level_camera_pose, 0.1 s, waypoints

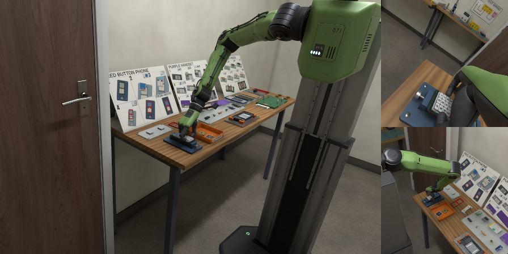R 40 546 1087, 2 100 -1, -62 1 -79, 21, tips 17 21 107, 17 70 108, 6 45 63, -10 43 56. Base. Camera 584, 4 40 91, 100 -10 0
R510637522502600499438501421021t500500500i500500500m500500500r500500500 B500500500

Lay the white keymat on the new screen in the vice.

R510637522502600499438501421022t500498500m500499500r500499501
